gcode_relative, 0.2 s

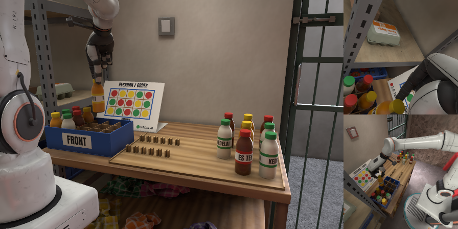R 574 250 266, -1 -2 -100, 59 81 -2, 13, tips 21 40 176, 22 86 178, 9 64 89, -14 60 80, -31 60 72. Camera -200 -496 379, 86 45 -25, 46 -89 0

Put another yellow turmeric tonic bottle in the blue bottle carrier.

G91 G1 X-1.4 Y5.3 Z0.5 A0.0 B0.0 C0.0 S0.0
